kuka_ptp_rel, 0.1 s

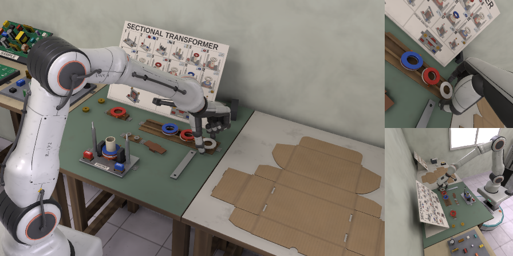R joints 27 14 110 11 21 -43, 628 -260 25, 0 -18 -98, 99 -11 2, 42, tips 21 23 177, 21 110 178, 9 62 105, -14 57 94, -30 56 85. Torso joints 357. Base. Camera -479 -549 899, 77 24 -58, 33 -94 5

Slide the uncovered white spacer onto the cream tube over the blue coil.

GRIP(38.7)
SET_thumb({thumb_x -0.1, thumb_y 4.7, thumb_z 0.0})
SET_index({index_x 0.0, index_y -2.6, index_z 0.0})
